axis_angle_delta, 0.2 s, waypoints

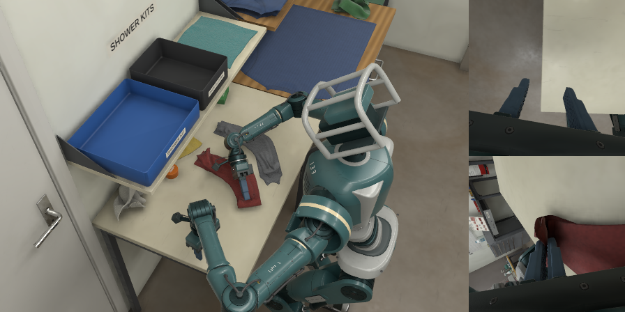R 352 14 814, -53 64 -56, 37 -43 -83, 5. L 366 310 897, -1 0 -100, -18 -98 1, 52. Base. Camera -55 982 2255, 28 -59 -76, -91 -41 -1

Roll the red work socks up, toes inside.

right position: 0.0 0.0 0.0; rotation: 0.29 -0.94 0.17 0.1; gripper: 1.8
left rotation: 0.05 -0.09 -0.99 0.9
base: 0.0 0.0 0.0
